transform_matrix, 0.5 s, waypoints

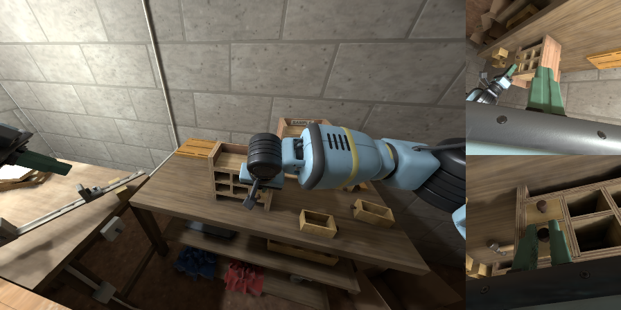R 551 -95 958, 42 -11 -90, 24 97 -1, 15. L 478 373 1105, 26 -66 -71, 93 36 0, 0. Base. Head -1 35. Camera 203 -2 1328, 82 -2 -57, -2 -100 0
right matrix: -0.876 0.244 0.415 0.551 0.217 0.970 -0.112 -0.095 -0.430 -0.008 -0.903 0.958; gripper: 0.015
left matrix: -0.257 0.932 0.257 0.478 0.660 0.364 -0.657 0.373 -0.705 0.001 -0.709 1.105; gripper: 0.000
base: 0.000 0.000 0.000
head: -0.020 0.603

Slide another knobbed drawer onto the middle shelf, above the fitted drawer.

right matrix: -0.873 0.245 0.422 0.548 0.214 0.969 -0.120 -0.094 -0.439 -0.014 -0.899 0.958; gripper: 0.012
left matrix: -0.257 0.932 0.257 0.478 0.661 0.364 -0.657 0.373 -0.705 0.001 -0.709 1.105
